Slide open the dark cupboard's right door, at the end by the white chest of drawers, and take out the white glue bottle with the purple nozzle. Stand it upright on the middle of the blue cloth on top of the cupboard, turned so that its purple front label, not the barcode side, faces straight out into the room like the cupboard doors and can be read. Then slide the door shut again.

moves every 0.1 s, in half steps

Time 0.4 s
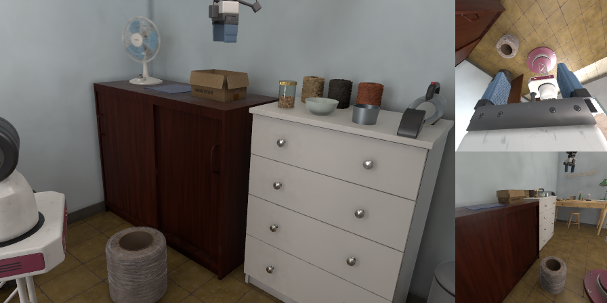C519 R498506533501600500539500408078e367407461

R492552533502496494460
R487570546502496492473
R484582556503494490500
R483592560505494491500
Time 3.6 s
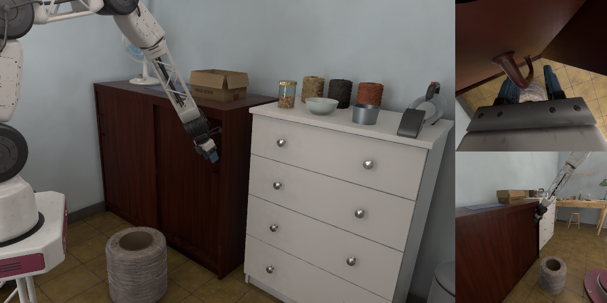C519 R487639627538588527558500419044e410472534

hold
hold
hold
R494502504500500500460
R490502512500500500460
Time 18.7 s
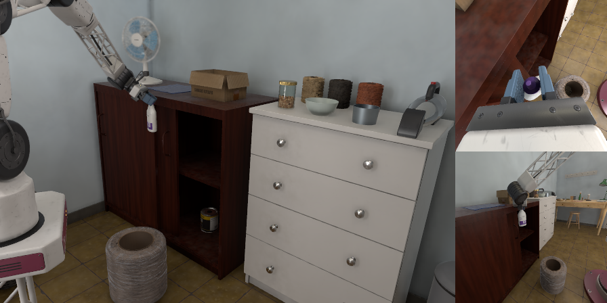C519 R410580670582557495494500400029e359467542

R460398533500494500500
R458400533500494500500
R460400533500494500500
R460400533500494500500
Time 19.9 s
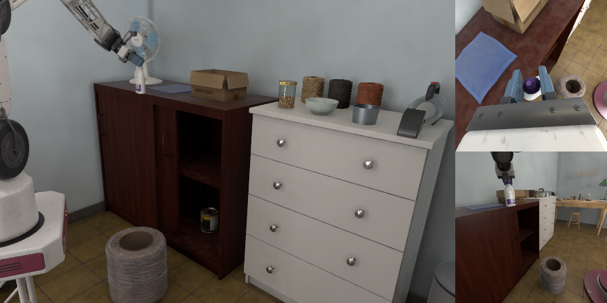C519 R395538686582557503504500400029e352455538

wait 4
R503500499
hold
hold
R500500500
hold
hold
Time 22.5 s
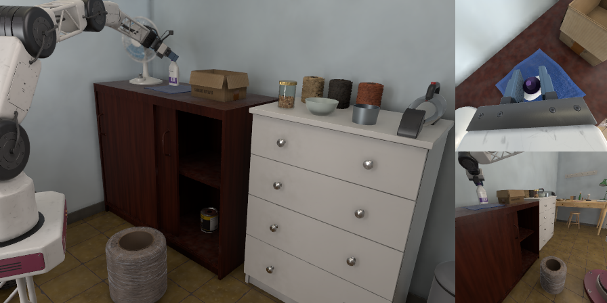C519 R429536748578558523529500404029e368485582

R512536516502496501500
R503530505
R500512500
R498506499
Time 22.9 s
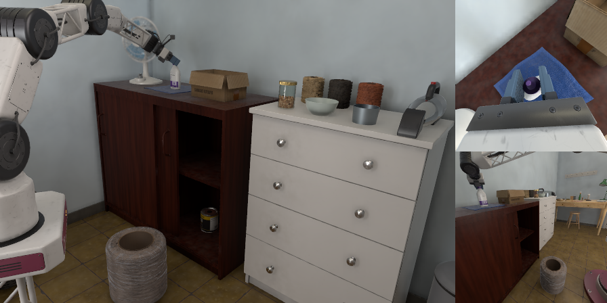C519 R430541749578558525530501405029e369488584

hold
hold
R500502500500500500521
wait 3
R500502500
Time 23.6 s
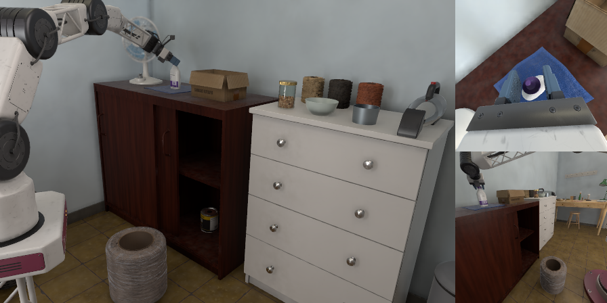C519 R430541749578557525530501405048e369488584

hold
hold
R494498498
R485494495
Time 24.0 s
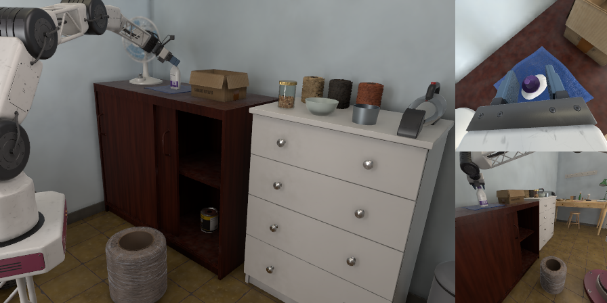C519 R429541749578558525530501405050e369488583

R468486490
R450478480
R442480458496498505500
R445488430494496511500e479406441
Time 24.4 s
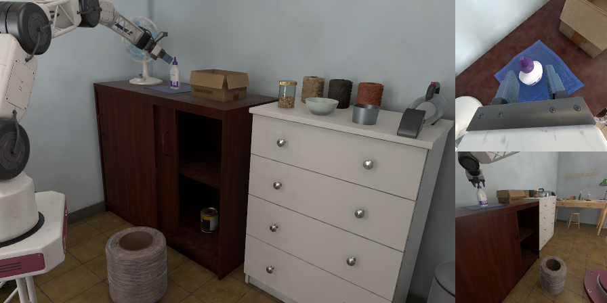C519 R419537742576560525531500405050e365482579

R453504409493494515500e485386428
R462510402492492518500e490398419
R470518398491490520500
R472516397491490520500
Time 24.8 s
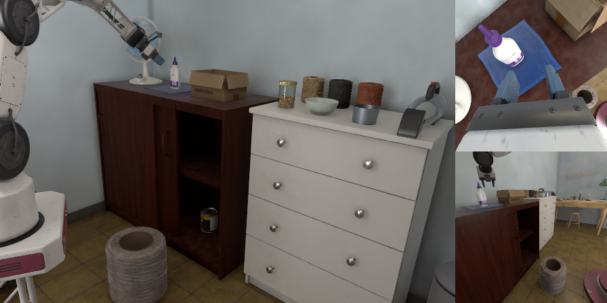C519 R411540722567570526537499407050e362461562

R471520394489492520500
R471518394489492520500
R471524394491490520500
R474530397492490518500
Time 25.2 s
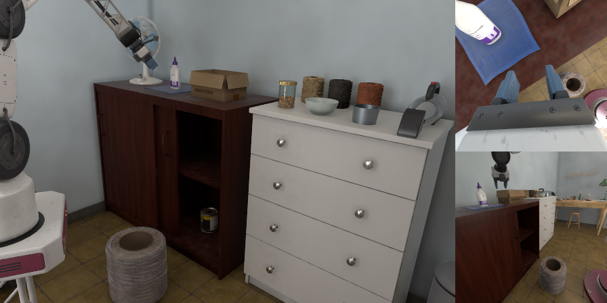C519 R405544700555579526543499410050e361448544

R477546402490490518500
R481558408491492516500
R486572418493492515500
R493584431494492513500
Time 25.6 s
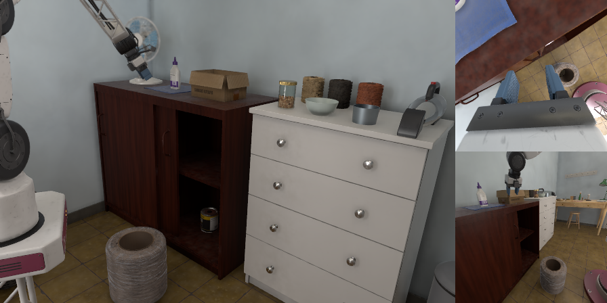C519 R401557681544586525549500413050e361442532

R499596445495492509500
R504602461498494506500
R508604475499496504500
R510608482499496502500
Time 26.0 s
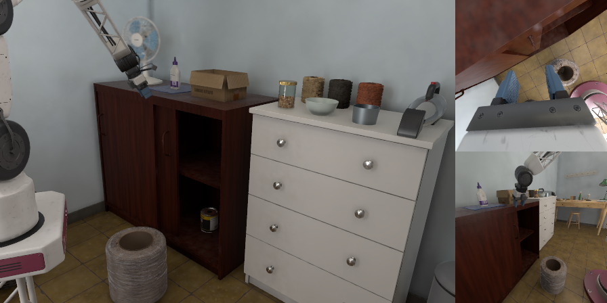C519 R402578674540588525553500415050e362445532

R512610487499496502500
R514608490500496500500
R516610490500496500500
R515606492500496500500
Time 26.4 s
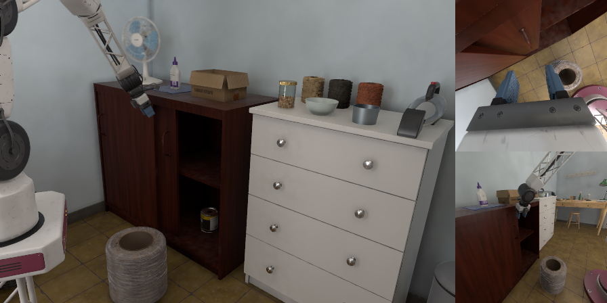C519 R405601671539588526555500417050e365454540

R515608492500496500500
R515610492
R519602500500498500500
R525590512500498500500
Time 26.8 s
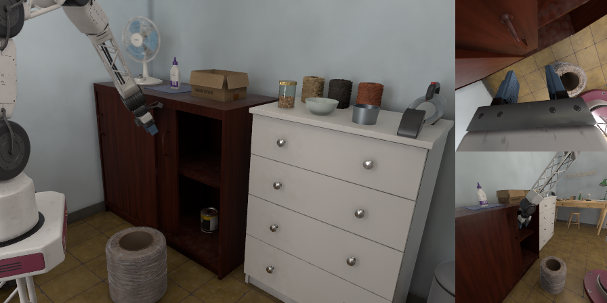C519 R409623671538588527557500418050e368466549

R530574524
R536562532500498500500
R537550541
R536542545
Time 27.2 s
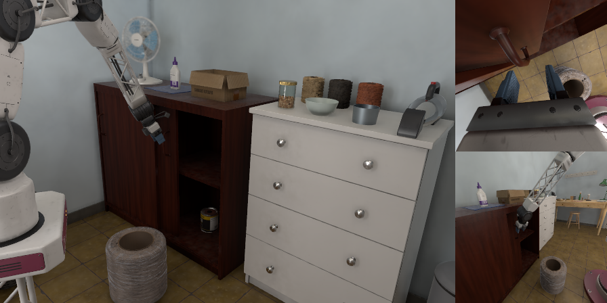C519 R416636678538588527558500418050e373477558

R531532539
R525522527
R514510515
hold
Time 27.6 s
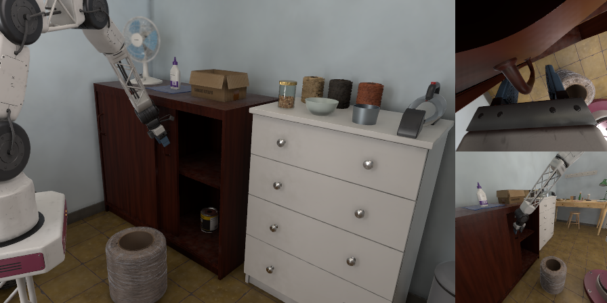C519 R420640683538588527558500418050e377483564

R501500503
hold
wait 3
R498500499
R497498501
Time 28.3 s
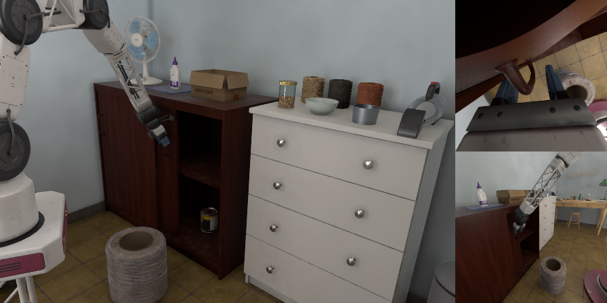C519 R420640683538588527558500418050e377483564

hold
R500500500
hold
hold
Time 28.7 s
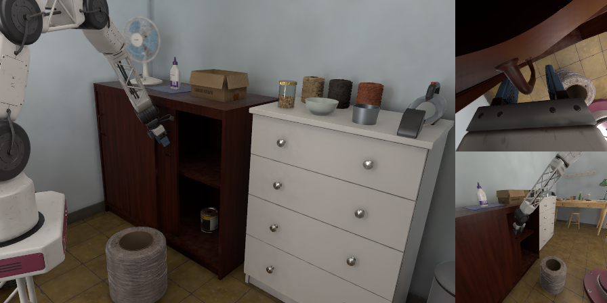C519 R420640684538588527558500418050e376483564

R506500496500500500460
R511500491500500500460
R517500487500500500460
R523500480
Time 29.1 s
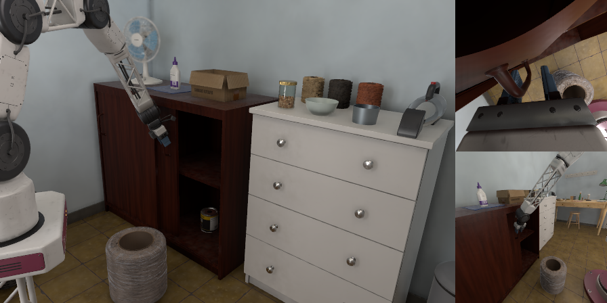C519 R423640682538588527558500419031e378483563

R537500470500500500465
R556500449
R569500434502500501500
R581500425
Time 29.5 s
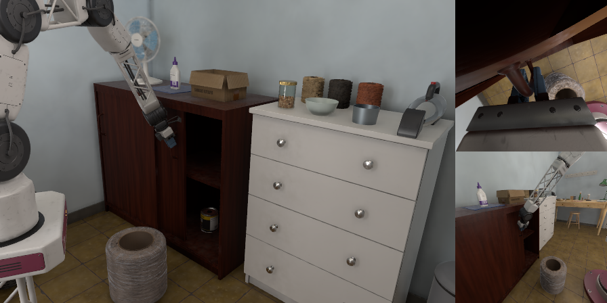C519 R434640673539588526559498419012e382481559

R586500421
R586500421
R586500421
R587500419
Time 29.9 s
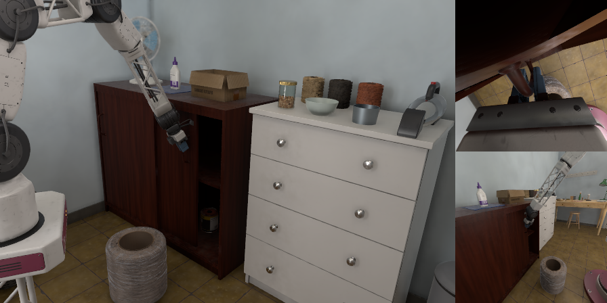C519 R452640658539588526559498419012e391478551

R587500419
R587500419e550480463
R587500419
R586500421
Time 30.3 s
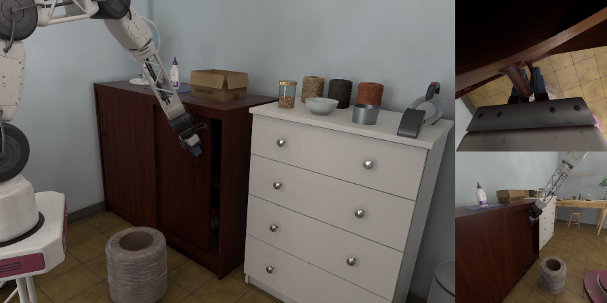C519 R470640644539588527560498420012e401475544

R581500423
R573500429
R556500442
R541500457
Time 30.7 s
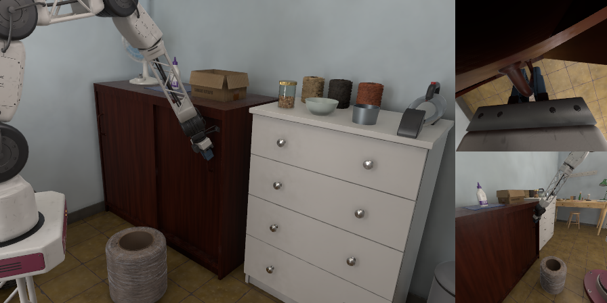C519 R483640632539588527560498420012e409474538

R527500467
R522500471
R516500476
R513500479
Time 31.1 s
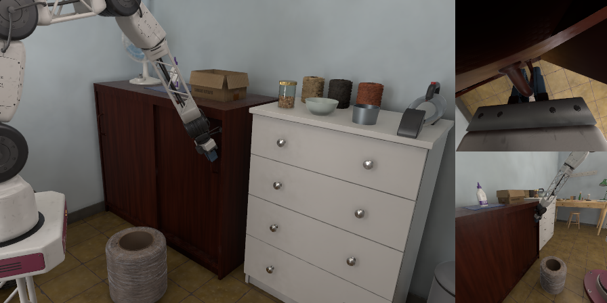C519 R488640629539588527559498420012e411473537

hold
hold
R504500487505504504532
hold
hold
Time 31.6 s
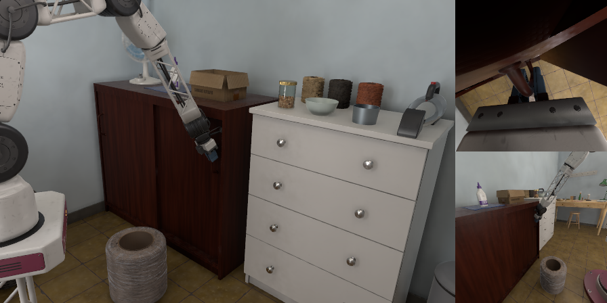C519 R488640629540588526559497419013e411473536

R502500488
hold
R500500500
hold
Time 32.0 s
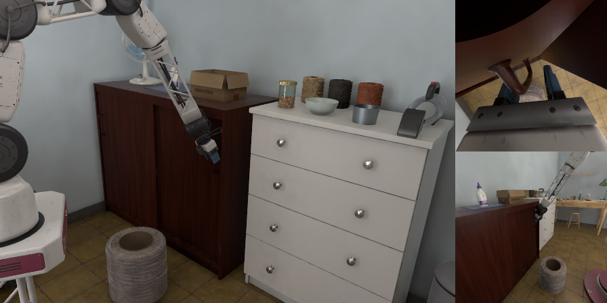C519 R488640627538588527558500419044e412473535

R499500502
R497500501
R496500501
R494498500
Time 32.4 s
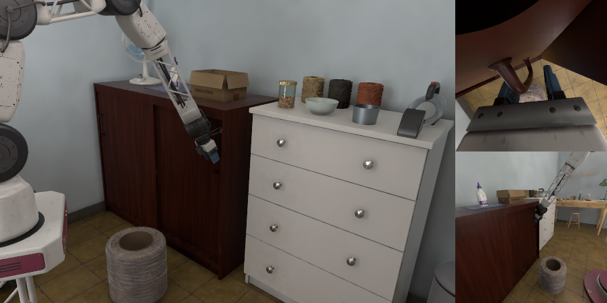C519 R488640627538588528558500418044e412473535

R491496495499500502500
R485494487
R475486473497500503500
R465478459494500504500
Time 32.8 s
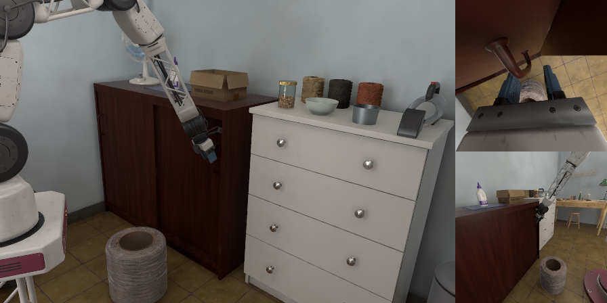C519 R484637623537589526558500418044e410469534

R454470446494500506500
R448466439496500507500
R449468442496500507500
R457474451496500507500e488446486
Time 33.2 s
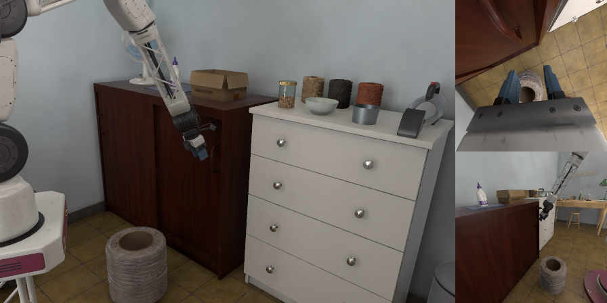C519 R473631611533592524558500418044e406458528

R471482466496500505500
R481490479497500503500
hold
R497500497
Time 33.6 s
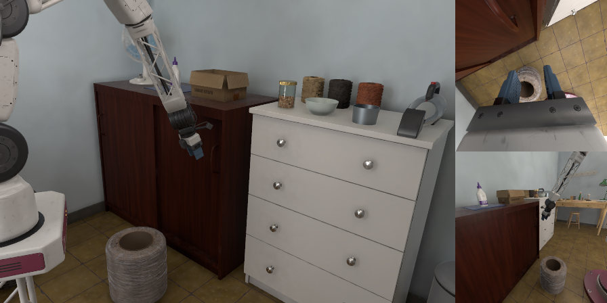C519 R470629608531592522558500418044e404452526

hold
hold
hold
hold
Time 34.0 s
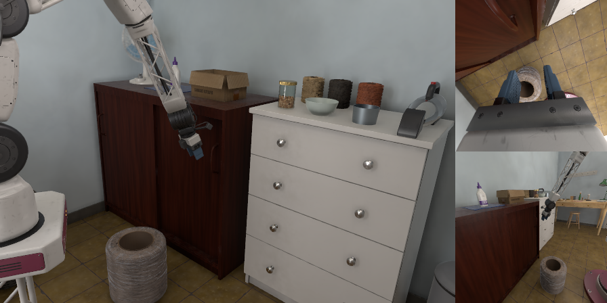C519 R470629607531593522558500418044e404452527

hold
hold
hold
hold
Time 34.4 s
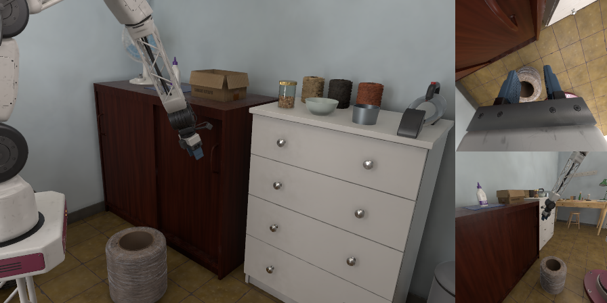C519 R470629607531593522558500418044e404452527

done
